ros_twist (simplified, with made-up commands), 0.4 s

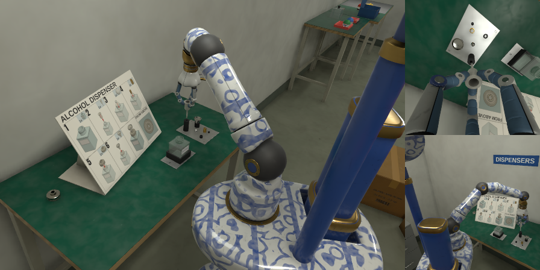R 314 -507 151, 0 0 -100, 44 90 0, 18, tips 0 -15 146, 16 9 146, -15 8 146. Base. Camera 226 635 792, 1 -82 -57, -99 -8 10

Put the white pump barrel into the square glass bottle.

twist: {linear: {x: 0.001, y: 0.184, z: 0.095}, angular: {x: 0.01, y: 0.00, z: -0.31}}
gripper: {position: 0.003}
thumb: {thumb_x: 0.000, thumb_y: 0.000, thumb_z: 0.000}
index: {index_x: 0.000, index_y: 0.000, index_z: 0.000}
middle: {middle_x: 0.000, middle_y: 0.000, middle_z: 0.000}
cmd_vel: {linear: {x: 0.000, y: 0.000}, angular: {z: 0.000}}
